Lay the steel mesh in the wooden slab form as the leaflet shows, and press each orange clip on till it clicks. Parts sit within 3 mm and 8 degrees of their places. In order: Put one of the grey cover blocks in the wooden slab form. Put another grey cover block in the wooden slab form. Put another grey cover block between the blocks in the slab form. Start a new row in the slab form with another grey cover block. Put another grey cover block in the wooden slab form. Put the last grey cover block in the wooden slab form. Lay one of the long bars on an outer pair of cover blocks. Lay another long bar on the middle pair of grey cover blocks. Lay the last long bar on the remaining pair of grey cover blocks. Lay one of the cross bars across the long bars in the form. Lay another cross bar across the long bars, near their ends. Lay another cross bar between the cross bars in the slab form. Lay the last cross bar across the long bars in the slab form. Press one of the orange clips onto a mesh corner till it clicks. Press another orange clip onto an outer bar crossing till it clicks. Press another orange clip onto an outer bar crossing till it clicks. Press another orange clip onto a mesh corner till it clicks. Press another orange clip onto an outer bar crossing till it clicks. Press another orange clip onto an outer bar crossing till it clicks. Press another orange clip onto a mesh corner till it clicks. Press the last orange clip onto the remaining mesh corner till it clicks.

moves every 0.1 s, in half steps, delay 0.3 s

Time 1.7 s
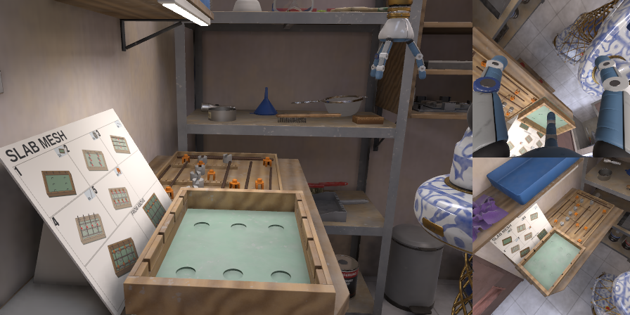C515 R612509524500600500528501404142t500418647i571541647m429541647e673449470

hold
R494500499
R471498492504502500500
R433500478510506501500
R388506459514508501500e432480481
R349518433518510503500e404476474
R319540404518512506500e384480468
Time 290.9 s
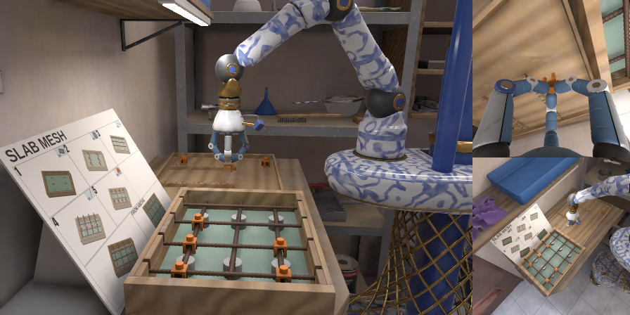C515 R498569490498600502413499451008t500488632i511507632m490506632e566463507

R554500371500498500500
R556500369
R554502371497498499500
R550510383
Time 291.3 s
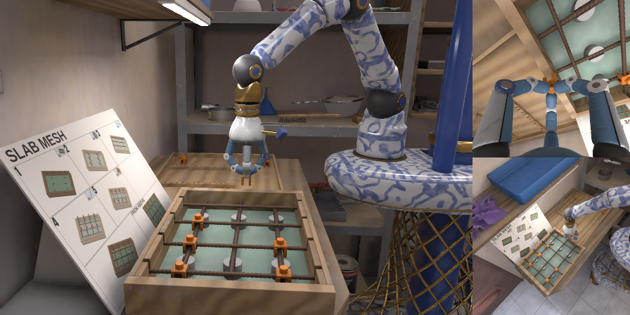C515 R509569463498600502413499451008t500488632i511507632m490506632e571464495

R545518393
R533528424i476486475
R519532455
R507522481
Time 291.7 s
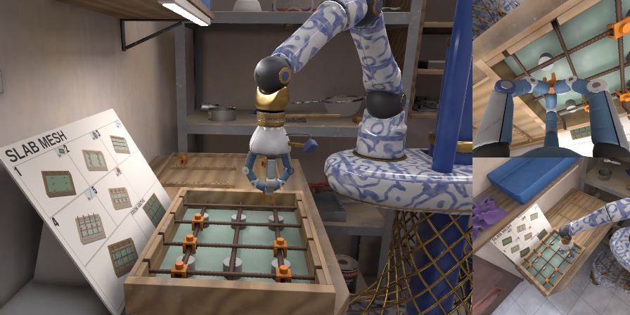C515 R520571438499600501413499450008t500488632i511507632m490506632e575470484

R501508494
hold
hold
R498512501500504500500
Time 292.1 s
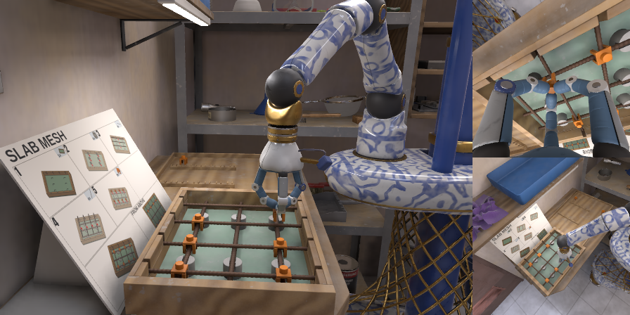C515 R522575432498600501413499450008t500488632i511507632m490506632e574473480

R496524500498506501500
R496530500
R498528501
R501524502
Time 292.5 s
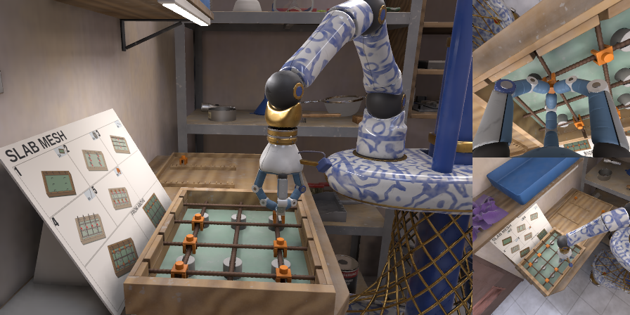C515 R522578432498600500412499452008t500488632i511507632m490506632e574474480

R500520500
R498518501
R498520501
Rt500518486i476486477
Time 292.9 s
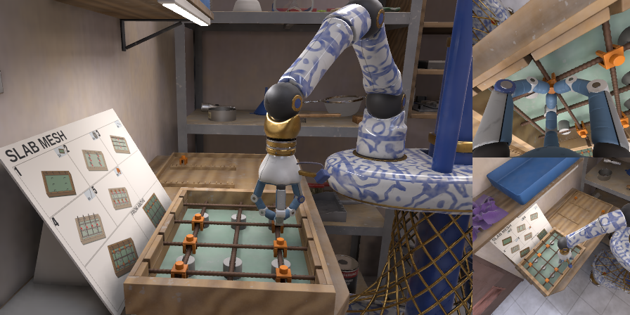C515 R522582432498600499412498453008t500488631i511507631m490506632e573476479

hold
R498508501
R498498501
R498496501
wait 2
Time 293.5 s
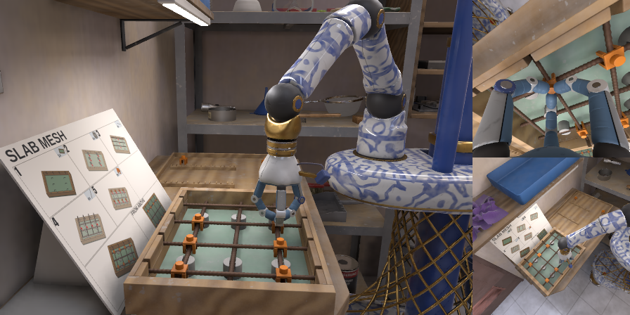C515 R522582432498600499412498453008t500488631i511507632m490506632e573476479

R498498501t500510493i486492489m513492489
R498500501503500501500t500500499i499500500m501500500
Rt500499500i501500500m499500500
R498500501t500498500i501501500m498501500
Rt500498500i502501500m498501500
R498496501t500497500i502502500m498502500
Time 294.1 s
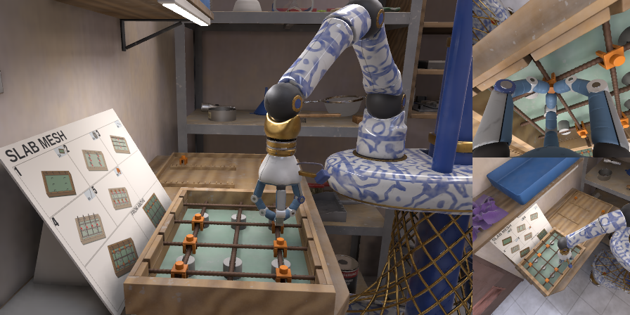C515 R522582432498600501412498452009t500487632i512507632m490506632e573476478

R497482507t500491500i508505500m492505500
R491466520
R477460551i505503500
R461464585t500498500
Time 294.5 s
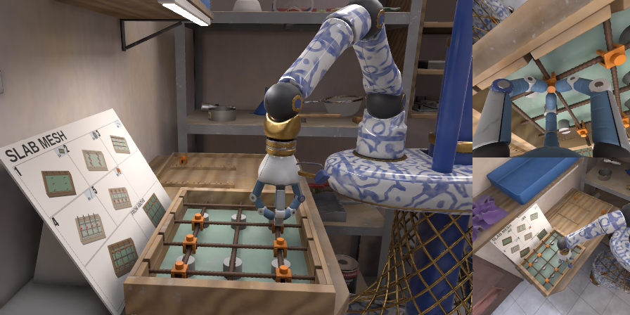C515 R521580432498600501412498453017t500483632i515509632m487508632e573475479

R451476607500500500500e489468551
R446488615e485476549
R444496619501500502500
R443498622
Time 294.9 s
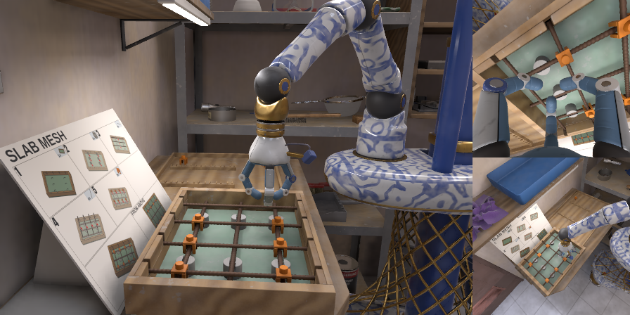C515 R514573448497600500412498452030t500477632i520512632m481511632e572469488

R445500621501500502500
R443500622502500503500
R444500619
R445500621
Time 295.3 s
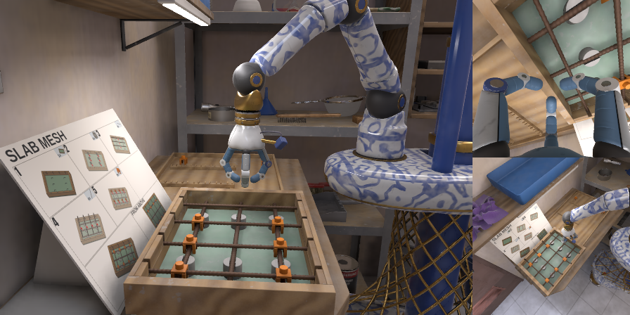C515 R503573473497600501412497452030t500477632i520512632m480511632e567465499

R444500619501500502500
R444498619502500503500
R444498619
R445500621502500503500
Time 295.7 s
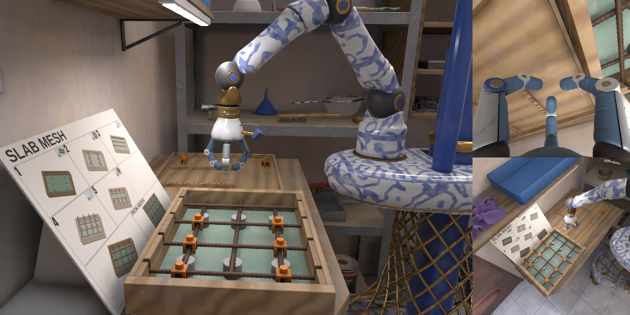C515 R491573498495600501412497452030t500477632i520512632m480511632e561466509

R445500621
R445498621502500503500
R444500619
R446500618502500503500e464538548
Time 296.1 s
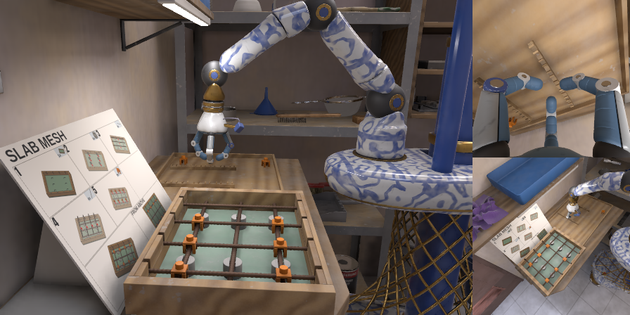C515 R479573523494600502412496452030t500477632i520512632m480511632e554470520

R445500621
R446500618502500503500
R447502620
R447508620500500504500
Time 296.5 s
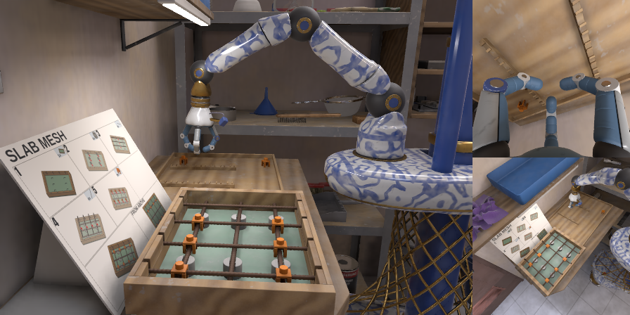C515 R468573547493600504412496452030t500477632i520512632m480511632e545478531

R449522609
R456534593
R471542560
R486542530502500503500
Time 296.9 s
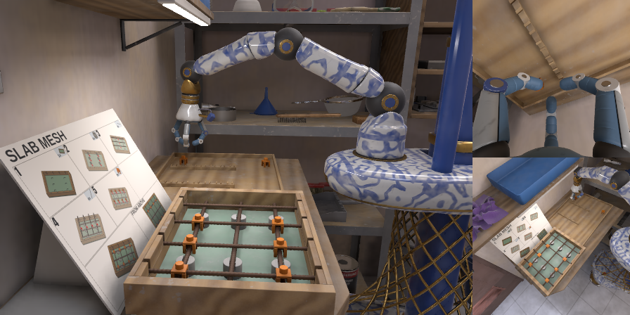C515 R457575571492600504413495452030t500477632i520512632m480511632e537494545

R494526509
hold
hold
hold
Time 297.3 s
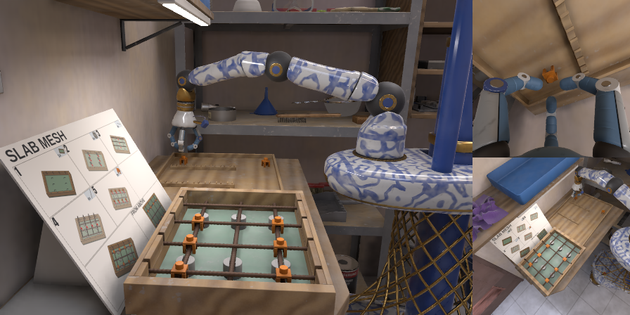C515 R453582580492600504413495451030t500477632i520512632m480511632e534506551

R500510500t500504500i498499500m502499500
R500522500t500506500i496498500m504498500
R500528500
R500524500t500504500i496498500m504498500
